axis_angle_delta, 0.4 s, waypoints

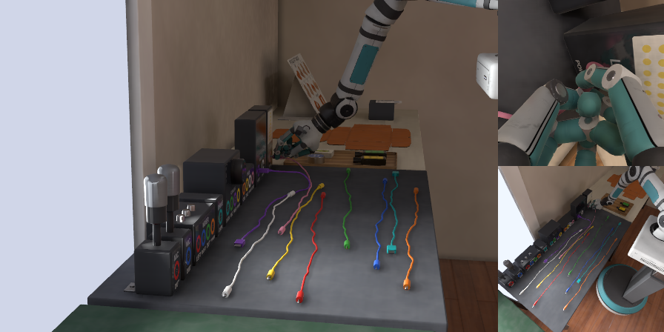R 707 -307 39, 75 0 -66, 21 -95 23, 14, tips 0 14 126, 9 -8 143, 3 13 145, 15 -10 104, 22 8 81. Base. Camera 360 1984 519, 19 -96 -21, -98 -19 0

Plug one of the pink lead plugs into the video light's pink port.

position: 0.3 0.0 0.0; rotation: -0.16 0.89 -0.42 0.1; gripper: 2.0; thumb: 0.0 1.4 -2.4; index: -0.6 1.2 -0.5; middle: 0.2 -1.5 -0.6; ring: -0.3 -0.7 -1.1; little: -0.2 -0.1 1.3
base: 0.0 0.0 0.0
